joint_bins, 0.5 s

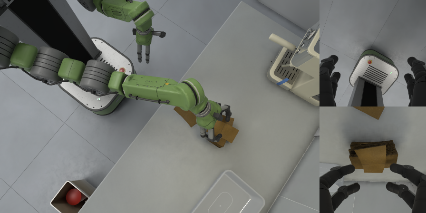R joints -22 65 15 32 146 89 76, 811 61 891, 61 10 -79, -16 99 0, 62, tips 18 -40 140, 18 39 139, -18 32 135, -18 -32 135. L joints 2 -61 93 86 105 165 -139, 339 207 729, 0 0 -100, 48 -88 0, 126, tips 18 74 147, 18 -74 147, -18 -74 147, -18 74 147. Torso joints 486. Camera 695 -131 1702, -13 14 -98, 80 60 -2

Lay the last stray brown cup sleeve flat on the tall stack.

100 25 207 207 46 201 140 128 128 130 126 128 127 127 128 129 129 128 127 129 128 129 128 127 128 128 128 255 128 128 128 128 128 128 128 128 128 128 128 128 128
